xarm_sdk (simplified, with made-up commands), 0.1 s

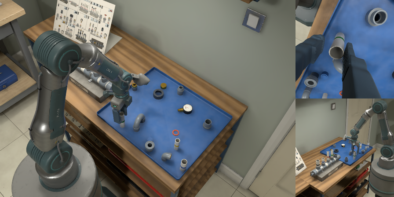R 414 2 90, -1 0 -100, 97 24 -1, 40. Base. Camera -138 -607 1209, 48 40 -78, 65 -76 1
arm.set_servo_cartesian([413.9, 1.8, 90.2, -179.7, 0.1, 103.6])
arm.set_gripper_position(380)
base.move(0.0, 0.0, 0.0)

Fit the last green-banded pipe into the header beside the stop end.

arm.set_servo_cartesian([412.1, 1.7, 78.3, -179.8, 0.1, 103.6])
